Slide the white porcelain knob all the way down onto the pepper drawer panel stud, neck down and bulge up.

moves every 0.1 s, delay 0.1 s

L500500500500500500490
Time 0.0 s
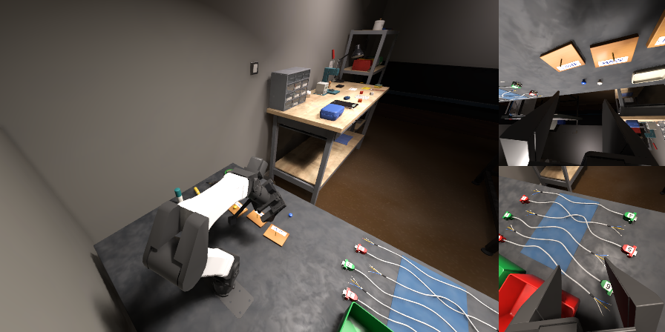C535 R640641263513570570599494487075 L516643373557577529469488594075

L502501504500497499500
L504502509500492498500
L507503515501487496500
L509503521501483495490
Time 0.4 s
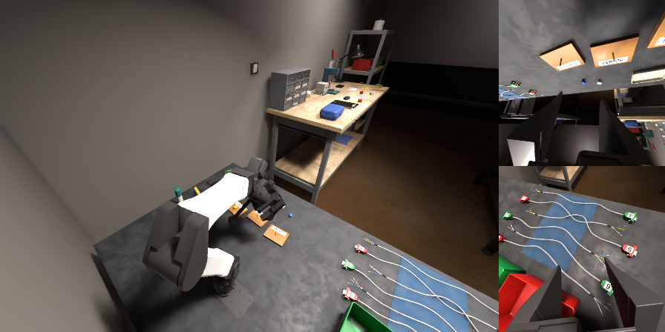C535 R640641263513570570599494487075 L517643374557576530467488594065

L513506525501480494500
L517508530500477493490
L521511534500475492500
L523514537500473491493
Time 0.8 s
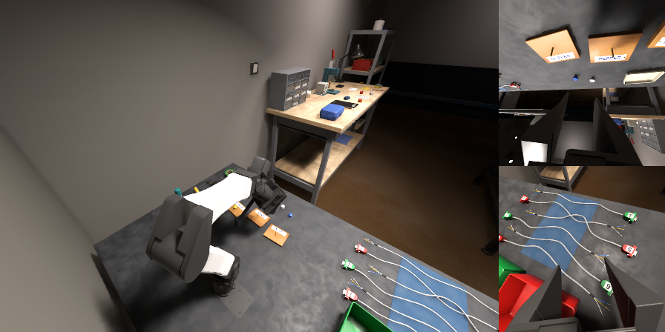C535 R640641263513570570599494487075 L520644380555574538452490587045

L524515538501473490500
L525514539501473490500
L525512537501475490500
L524511535501478491500
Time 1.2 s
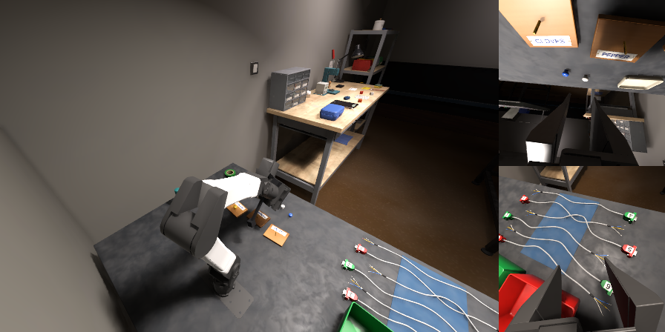C535 R640641263513570570599494487075 L526649388550572548434495575038

L521508528501483493500
L517505520501489496500
L512500513501494497500
L507497507502498498500
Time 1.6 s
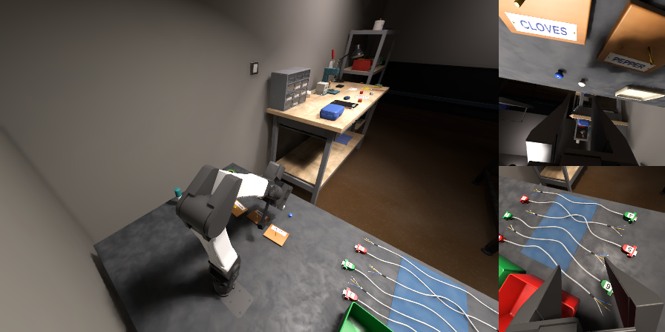C535 R640641263513570570599494487075 L531655393545572553424499565038

L504495504502499499500
L503496503
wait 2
L508498512503501498500
L514501521504502497497
L521508530
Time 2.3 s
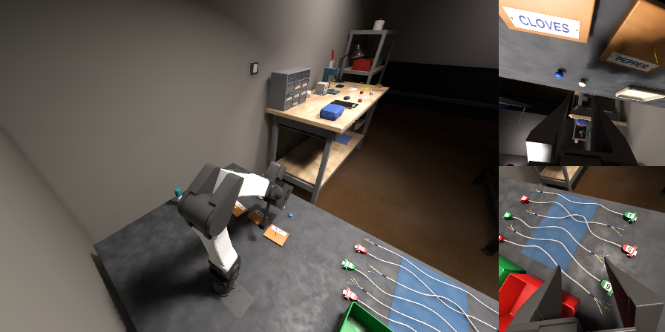C535 R640641263513570570599494487075 L531655394545572553424499565038

L525514535504503496500
L527516533
L525516528504503497500
L520514521503502498500
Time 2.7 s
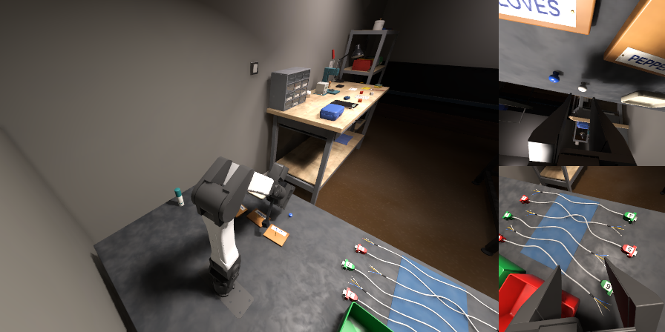C535 R640641263513570570599494487075 L535661400545572552424500565035

L515510515502501498500
L509504509502500499500
L505500504501500499500
hold
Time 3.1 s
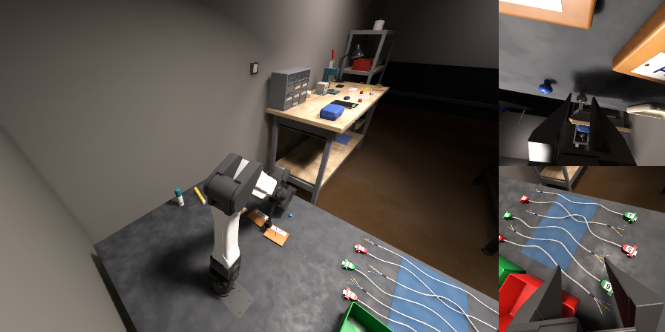C535 R640641263513570570599494487075 L538667403545573552425500566035

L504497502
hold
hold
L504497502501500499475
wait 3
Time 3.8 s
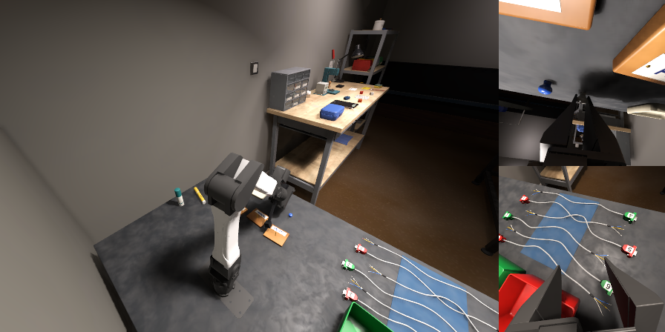C535 R640641263513570570599494487075 L538667403545573552425500566017

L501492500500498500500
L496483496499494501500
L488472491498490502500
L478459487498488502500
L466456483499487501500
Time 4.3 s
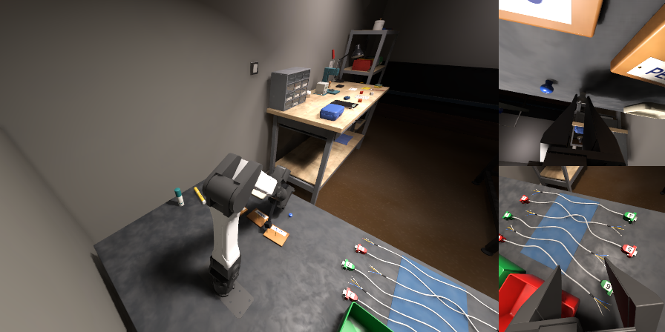C535 R640641263513570570599494487075 L536665401542574552422500563017

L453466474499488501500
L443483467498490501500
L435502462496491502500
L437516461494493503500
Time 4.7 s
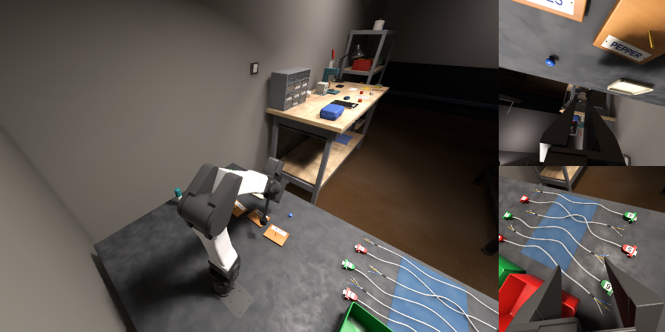C535 R640641263513570570599494487075 L526651397539570560416500554017

L447519466495495503500
L462514475497497501500
L475510484500498500500
L486506492501499499500
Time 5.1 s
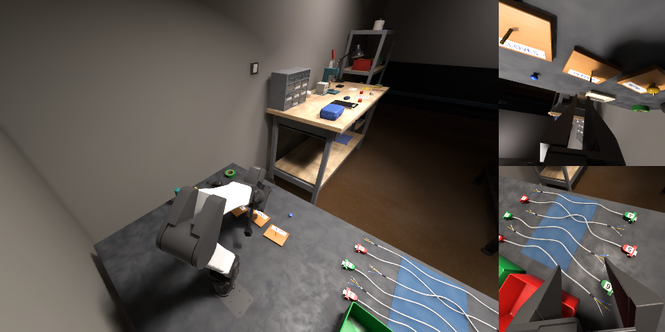C535 R640641263513570570599494487075 L509655389532573561412500547017

hold
L498502499500500500500
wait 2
L501502501502502500500
L501504502503503499500
L502506501503504500500
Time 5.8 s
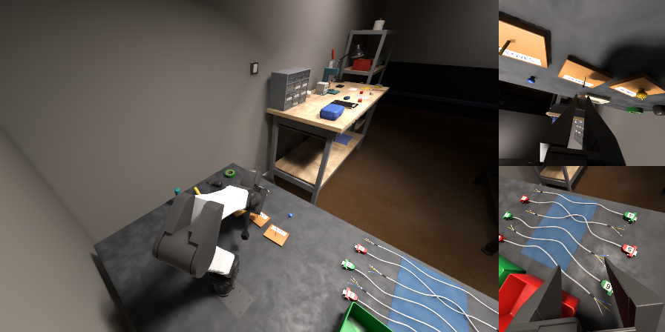C535 R640641263513570570599494487075 L507656388531573561411500546017

L502507499
L501506499
L501504499
L501502500501501499500
